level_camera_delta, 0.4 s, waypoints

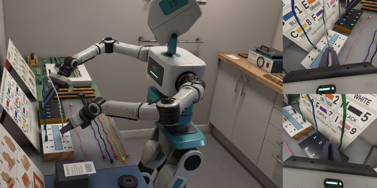R -435 758 1555, -40 71 -58, -83 0 56, 11. L -276 759 1287, -60 71 37, 52 0 85, 11. Base. Camera 840, 4 39 92, 100 -10 0

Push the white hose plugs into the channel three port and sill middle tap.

R501522502503501498489 L502521499499500497490 B500500500
